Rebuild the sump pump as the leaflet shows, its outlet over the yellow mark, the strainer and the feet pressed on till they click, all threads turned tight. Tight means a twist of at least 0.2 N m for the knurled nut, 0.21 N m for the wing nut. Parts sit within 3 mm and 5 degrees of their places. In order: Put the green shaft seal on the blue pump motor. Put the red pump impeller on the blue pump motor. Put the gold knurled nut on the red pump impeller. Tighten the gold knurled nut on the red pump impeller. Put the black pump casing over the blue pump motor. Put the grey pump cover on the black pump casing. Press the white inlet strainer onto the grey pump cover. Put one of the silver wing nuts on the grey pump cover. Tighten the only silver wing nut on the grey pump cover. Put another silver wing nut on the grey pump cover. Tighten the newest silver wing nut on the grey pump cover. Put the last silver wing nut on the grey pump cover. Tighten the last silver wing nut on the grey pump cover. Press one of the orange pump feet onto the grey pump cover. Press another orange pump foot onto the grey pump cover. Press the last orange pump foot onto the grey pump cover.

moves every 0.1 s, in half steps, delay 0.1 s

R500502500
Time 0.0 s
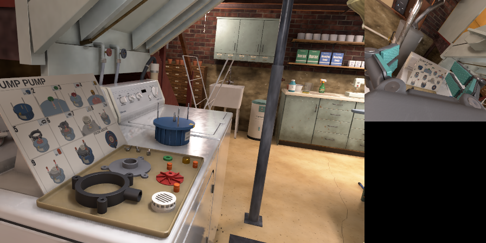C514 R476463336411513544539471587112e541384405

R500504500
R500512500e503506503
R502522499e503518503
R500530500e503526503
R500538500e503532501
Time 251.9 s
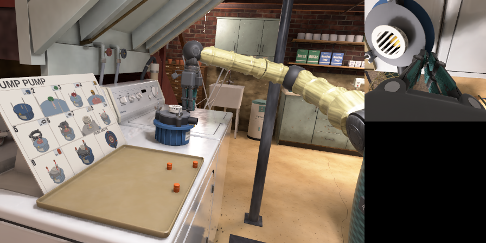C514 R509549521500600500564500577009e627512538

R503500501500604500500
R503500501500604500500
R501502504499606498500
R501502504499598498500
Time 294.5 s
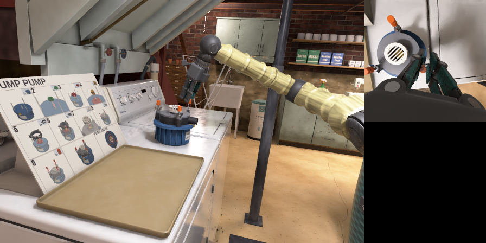C514 R507539522468592522558500581015e634527540

R499504496
R500504494
hold
R501504497
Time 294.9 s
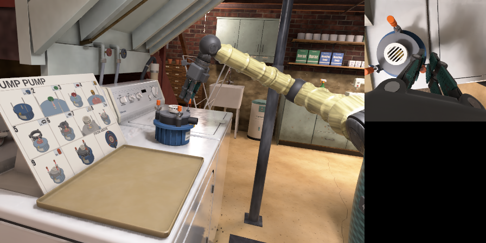C514 R507539522468592523558500581015e634527540

R502506499
R502510499
R500514500
hold
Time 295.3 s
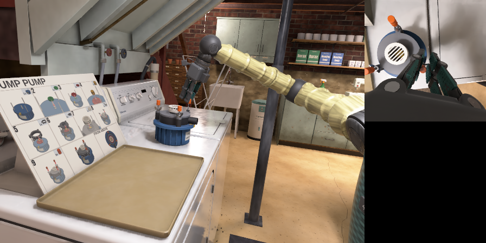C514 R507539522468592523558500581015e634528540

R500514500499500498500
hold
hold
R500506500
R500500500
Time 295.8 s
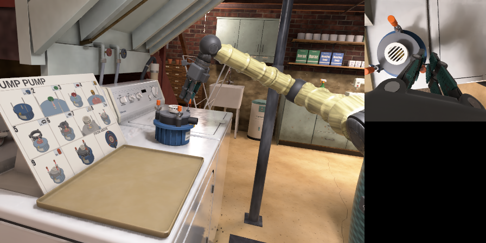C514 R507539522468592523558500581015e634527540

R500498500
hold
R501500497
R501504497
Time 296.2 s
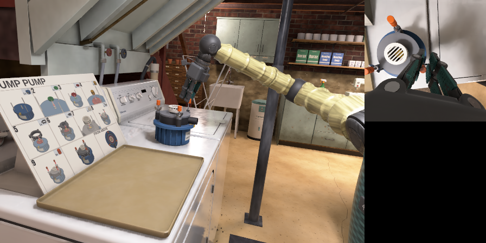C514 R507538522469592522558500581015e634527540

R497504499
R495502498
R499502496
R502502495
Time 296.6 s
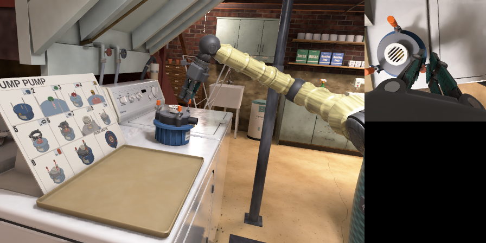C514 R506539522469592523558500581015e634527540

R504502494
R506504498
R504504501
R501504504
